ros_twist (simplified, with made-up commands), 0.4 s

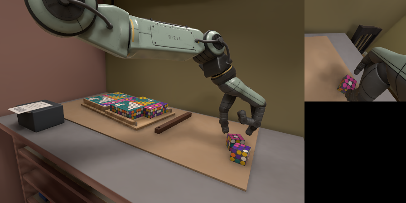R 485 -508 72, 0 0 -100, 14 -99 0, 30, tips 19 23 149, 20 90 150, 7 53 90, -13 49 80. Base. Camera -70 -377 296, 93 23 -28, 25 -97 4

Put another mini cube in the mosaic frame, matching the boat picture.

twist: {linear: {x: 0.001, y: 0.001, z: -0.051}, angular: {x: 0.00, y: 0.00, z: 0.00}}
gripper: {position: 0.026}
thumb: {thumb_x: 0.000, thumb_y: 0.009, thumb_z: 0.000}
index: {index_x: -0.001, index_y: -0.006, index_z: 0.000}
middle: {middle_x: 0.000, middle_y: 0.000, middle_z: 0.000}
ring: {ring_x: 0.000, ring_y: 0.000, ring_z: 0.000}
cmd_vel: {linear: {x: 0.000, y: 0.000}, angular: {z: 0.000}}
